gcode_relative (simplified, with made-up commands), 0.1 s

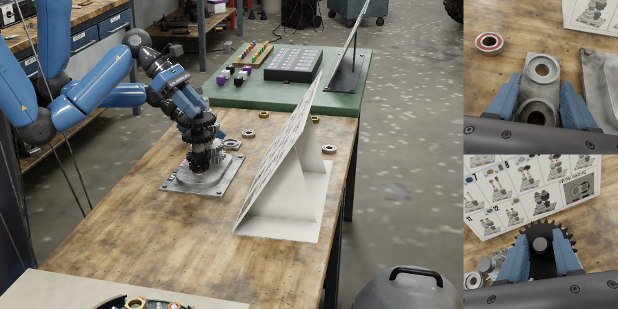R 531 21 202, 72 -13 -68, -18 -98 0, 34. L 512 248 20, 83 0 -56, -1 -100 0, 54. Base. Camera 1013 -1299 734, -26 87 -43, 96 28 -2

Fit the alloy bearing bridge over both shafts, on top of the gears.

T1 G91 G1 X0.0 Y0.4 Z-4.4 A0.0 B0.0 C0.0 S23.6
T2 G91 G1 X0.0 Y0.0 Z0.0 A0.0 B0.0 C0.0 S17.2
